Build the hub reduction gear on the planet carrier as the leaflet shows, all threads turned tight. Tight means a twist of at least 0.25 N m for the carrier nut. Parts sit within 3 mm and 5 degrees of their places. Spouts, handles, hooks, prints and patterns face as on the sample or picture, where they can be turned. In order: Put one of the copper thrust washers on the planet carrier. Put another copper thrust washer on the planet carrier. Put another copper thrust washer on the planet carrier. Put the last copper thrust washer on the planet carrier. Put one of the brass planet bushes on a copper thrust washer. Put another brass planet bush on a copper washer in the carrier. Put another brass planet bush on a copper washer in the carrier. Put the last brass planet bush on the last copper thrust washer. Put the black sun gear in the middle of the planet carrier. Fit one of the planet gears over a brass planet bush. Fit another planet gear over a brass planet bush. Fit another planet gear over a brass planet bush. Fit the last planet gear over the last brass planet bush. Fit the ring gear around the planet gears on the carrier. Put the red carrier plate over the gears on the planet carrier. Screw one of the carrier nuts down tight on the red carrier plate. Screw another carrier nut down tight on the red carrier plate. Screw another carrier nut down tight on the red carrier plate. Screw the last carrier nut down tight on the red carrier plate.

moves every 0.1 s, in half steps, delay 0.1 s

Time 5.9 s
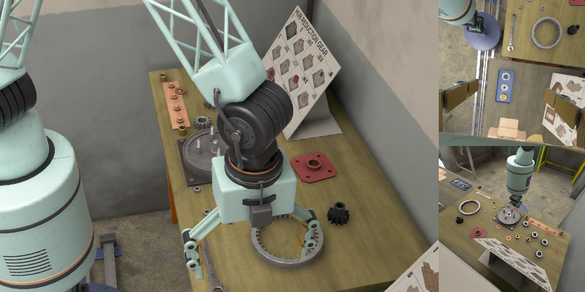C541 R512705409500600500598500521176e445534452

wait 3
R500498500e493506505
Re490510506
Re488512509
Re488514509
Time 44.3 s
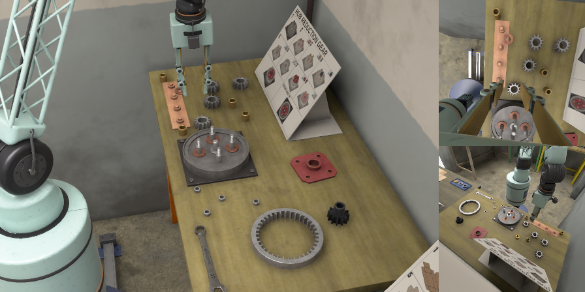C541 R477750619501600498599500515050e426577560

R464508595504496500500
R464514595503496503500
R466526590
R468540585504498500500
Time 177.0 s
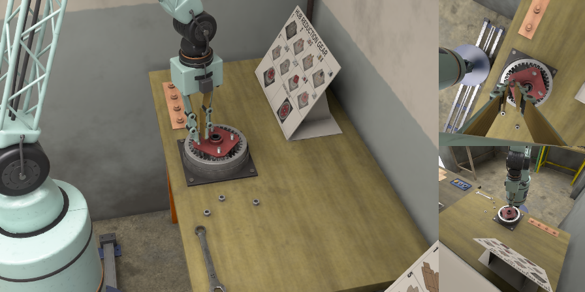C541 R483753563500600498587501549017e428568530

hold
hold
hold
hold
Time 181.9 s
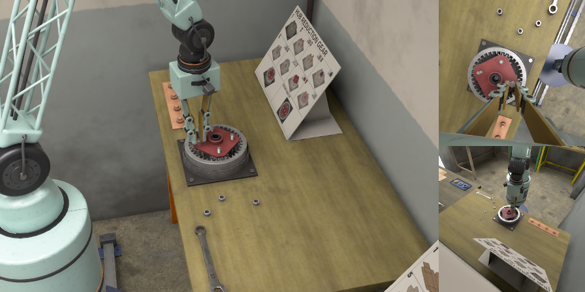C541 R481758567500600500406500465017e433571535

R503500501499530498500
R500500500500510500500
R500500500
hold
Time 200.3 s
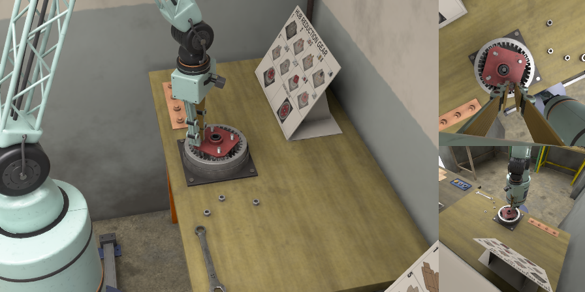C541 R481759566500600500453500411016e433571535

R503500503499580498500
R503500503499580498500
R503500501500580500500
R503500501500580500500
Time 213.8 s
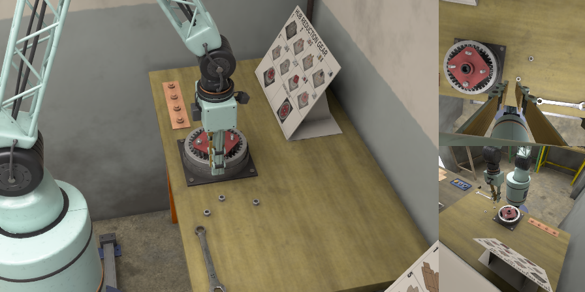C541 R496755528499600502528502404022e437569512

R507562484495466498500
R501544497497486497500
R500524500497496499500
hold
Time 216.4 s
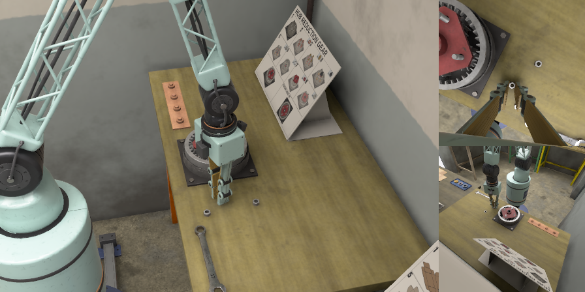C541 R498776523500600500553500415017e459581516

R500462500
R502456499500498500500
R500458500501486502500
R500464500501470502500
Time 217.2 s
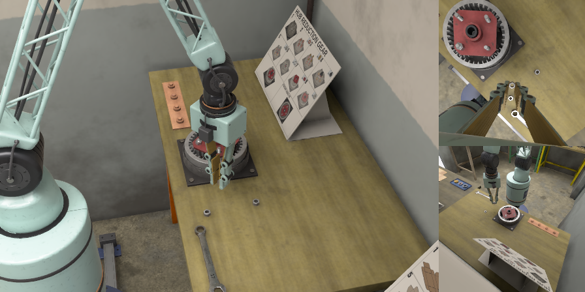C541 R498760524500600500583500444017e444572512

R501470513500434500500
R500472517500434500500
R500476522501432502500
R501480525501432502500
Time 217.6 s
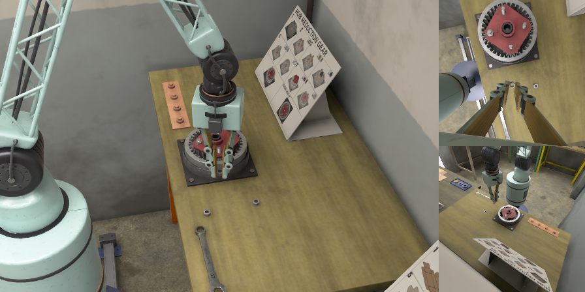C541 R498754527500600500600500493017e437569512

R503486529500432500500
R501488530500432500500
R501492530502432499500
R501494532503434501500
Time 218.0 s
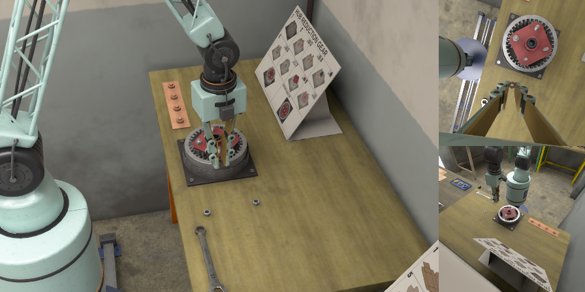C541 R498751533500600499590500544017e434568515

R500496534503434501500
R500498534500432500500
R501500532502432499500
R501500532503432501500
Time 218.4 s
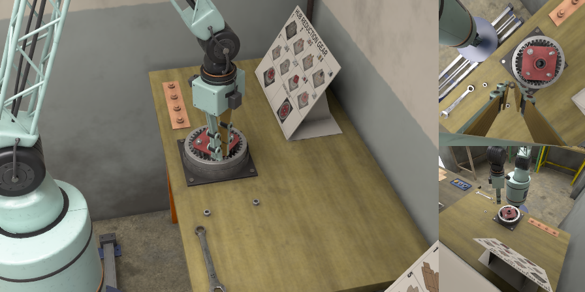C541 R498750540500600499555501583017e434568518

R500500532503434501500
R500500534503434501500
R500502534502432499500
R501504532502436499500
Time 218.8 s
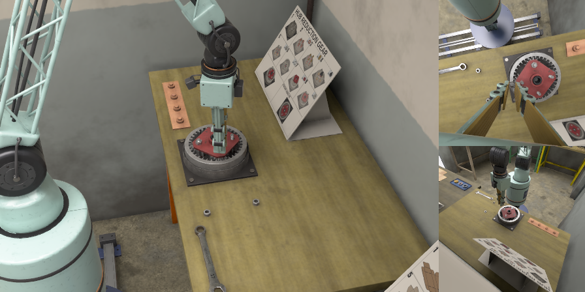C541 R498750548500600500507500600017e434569522

R501506532502450499500
R501508530503464501500
R500516523501482502500
R499522515
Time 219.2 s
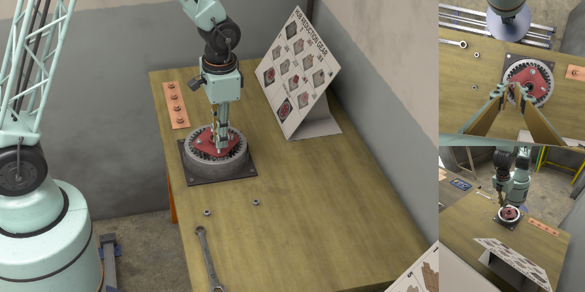C541 R498752554500600500472500596017e436570526

R500518506502500499500
hold
R500498500
hold
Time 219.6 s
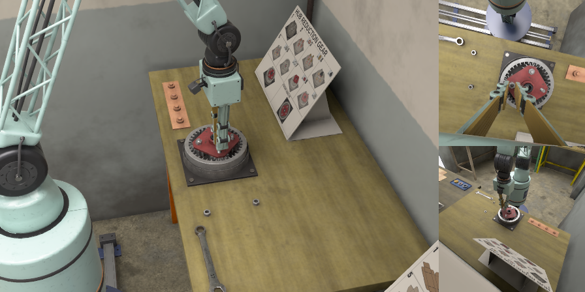C541 R498754556500600500471500596017e439572528

R500500500
R500504500
R500508500
R500510500
R500508500
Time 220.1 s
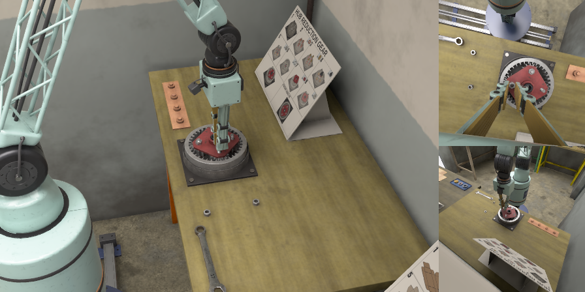C541 R498755556500600500471500596017e439572528

R500508500
R500508500
R500510500
R500508500
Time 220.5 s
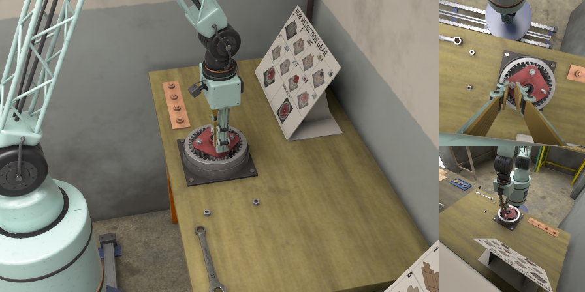C541 R498757556500600500471500596017e441573529

R500504500
hold
hold
hold
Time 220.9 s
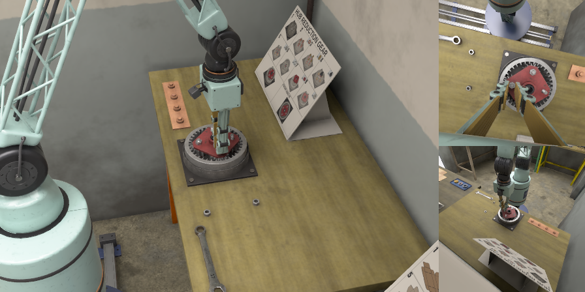C541 R498758556500600500471500596017e442574529

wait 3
R499500498500532500500
R501500497500566500500
R499500496500578500500
R499500496500578500500
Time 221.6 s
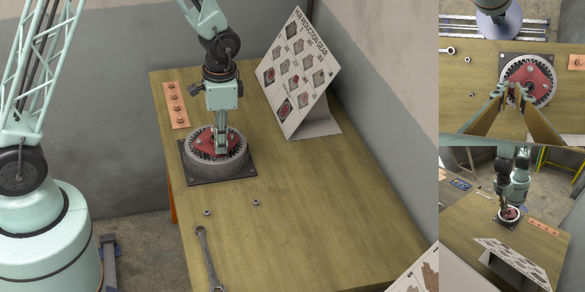C541 R498758555500600500496500600017e442574529

R499500496500576500500
R499500498498576501500
R497500499500578500500
R497500499500578500500
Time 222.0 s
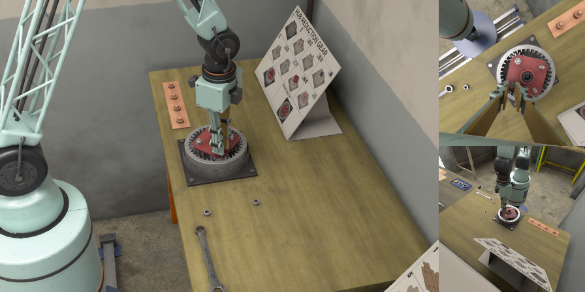C541 R498758555500600500553500585017e441573529

R497500499500578500500
R497500499500578500500
R497500499500576500500
R497500499501576502500
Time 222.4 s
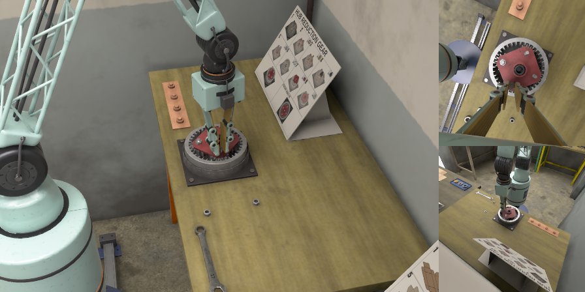C541 R498758554501600500592500539017e441573528

R496500501500578500500
R496500501500578500500
R496500501500578500500
R498500501503578501500
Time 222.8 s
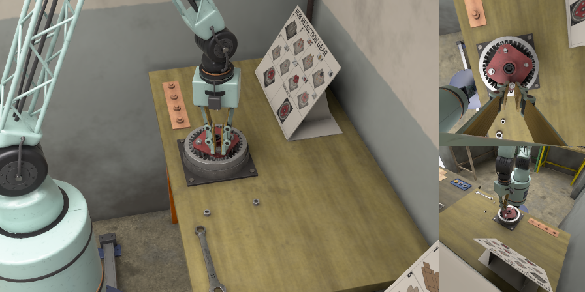C541 R497758554501600499598499481017e440573529

R498500501503576501500
R499500503503576501500
R499500503500578500500
R499500503500578500500
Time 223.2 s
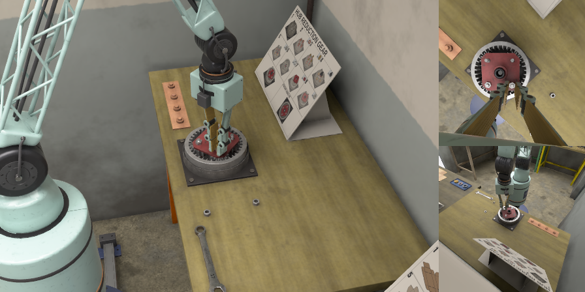C541 R496758554500600500570500429017e440573529

R499500503502578499500
R499500503500572500500
R501500502500544500500
hold
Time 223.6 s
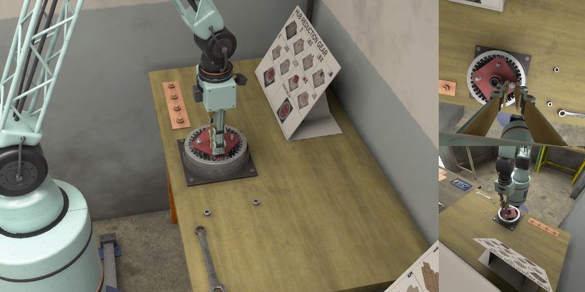C541 R496758555500600499519499402017e440573529

hold
hold
R500500500500500500510
R500500500500492500506
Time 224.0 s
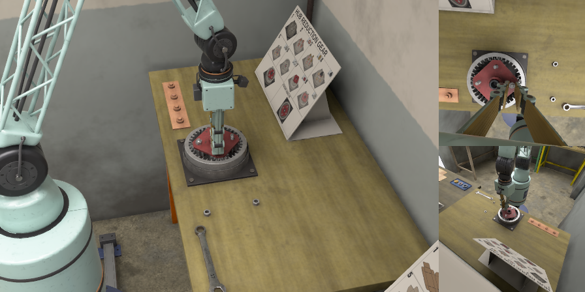C541 R496758555500600500513500401017e440573529

R499500496500464500500
R496500495500436500500
R498500494500424500500
R500500496500422500500
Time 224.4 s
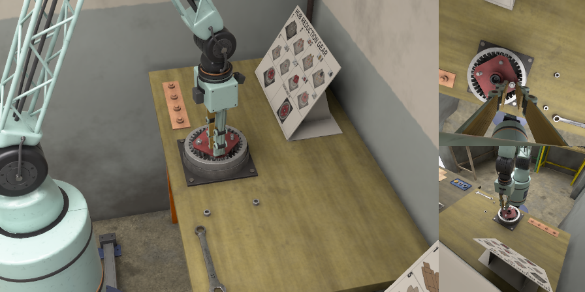C541 R495758555500600500545500411023e440573529

R503500497500424500500
R505500496500424500500
R505500496500422500500
R506500498500422500500
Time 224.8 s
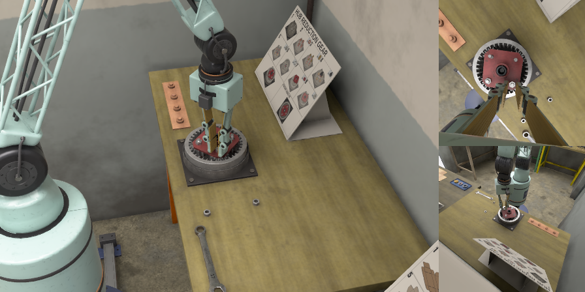C541 R496758554500600500587500451023e440573528

R504500500500424500500
R504500500500424500500
R504500500500422500500
R506500500500422500500
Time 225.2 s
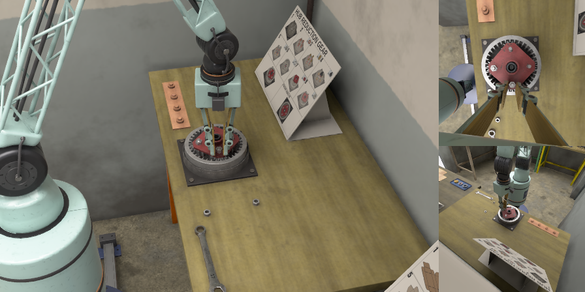C541 R497758553500600500600500509023e441573528

R505500502500422500500
R505500502500422500500
R505500502500420500500
R503500503500418500500
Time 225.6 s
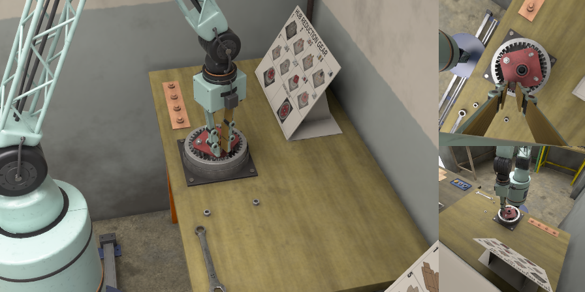C541 R498758554500600500576500564023e442573528

R502500506500420500500
R502500506500420500500
R502500506502420499500
R498500505502418499500
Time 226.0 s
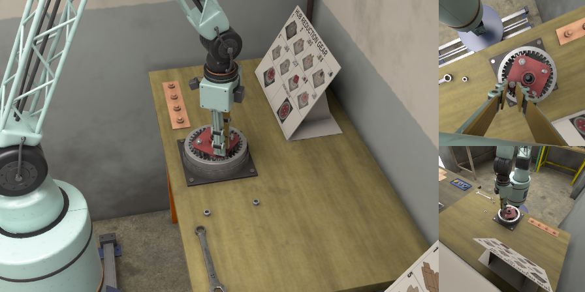C541 R499758555500600500524500597023e442574529

R495500504500434500500
R496500501500468500500
hold
hold
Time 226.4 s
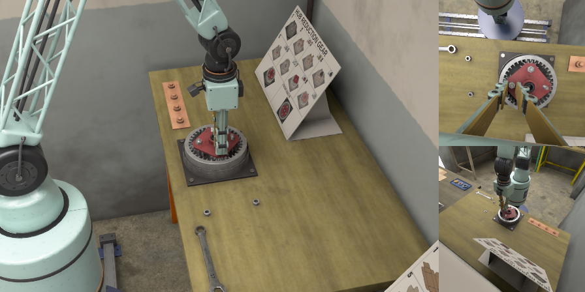C541 R498758556500600500486500599023e442574529

hold
R502500499500500500489
hold
R500500500
hold
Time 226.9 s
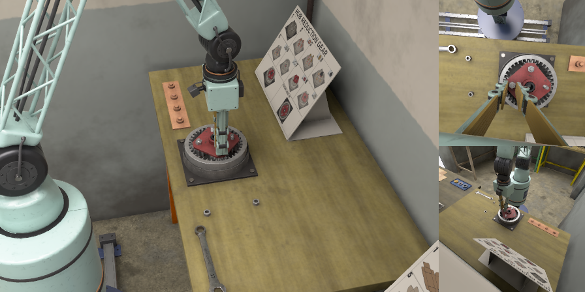C541 R499758555500600500486500599023e442574529

hold
hold
R500500500500516500500
R499500498500550500500
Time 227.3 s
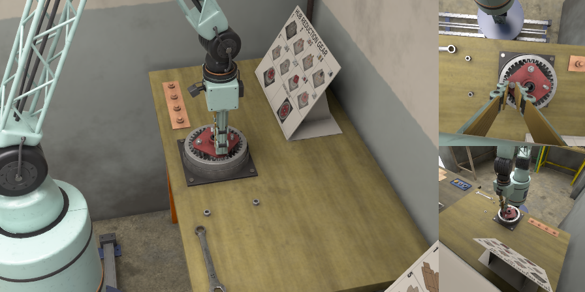C541 R498758556500600500486500599017e442574529

R499500496500574500500
R499500496500580500500
R499500496498580501500
R499500496498582501500
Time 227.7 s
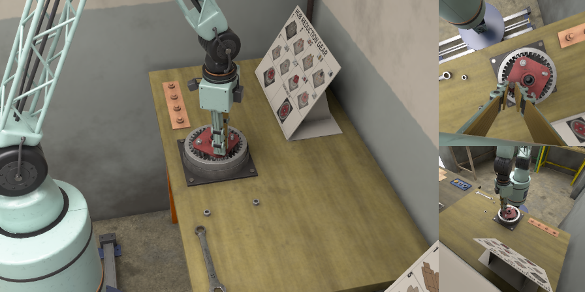C541 R498759555500600500534499594017e442574529

R497500497500582500500
R497500499500578500500
R497500499500576500500
R497500499500578500500
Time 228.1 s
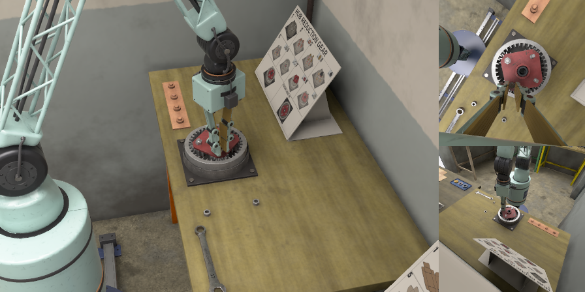C541 R498759554500600500582500557017e441573528

R497500499500578500500
R496500501500578500500
R496500501500578500500
R496500501501576502500
